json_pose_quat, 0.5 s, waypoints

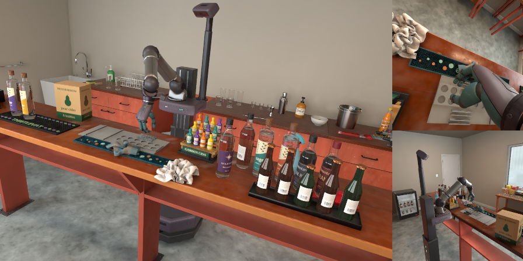R 622 121 142, -43 15 -89, 84 -28 -45, 27, tips 15 25 125, 24 68 126, 7 68 126, -10 40 66, -21 39 59. Base. Camera 1826 819 674, -88 -32 -35, -37 92 9
{"arm": {"position": [0.622, 0.121, 0.142], "rotation": [0.190, -0.790, -0.567, 0.135], "gripper": 0.027, "thumb": [0.015, 0.025, 0.125], "index": [0.024, 0.068, 0.126], "middle": [0.007, 0.068, 0.126], "ring": [-0.010, 0.040, 0.066], "little": [-0.021, 0.039, 0.059]}, "base": [0.000, 0.000, 0.000]}

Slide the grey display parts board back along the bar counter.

{"arm": {"position": [0.604, -0.092, 0.066], "rotation": [0.094, -0.706, -0.696, 0.092], "thumb": [0.015, 0.026, 0.125]}}
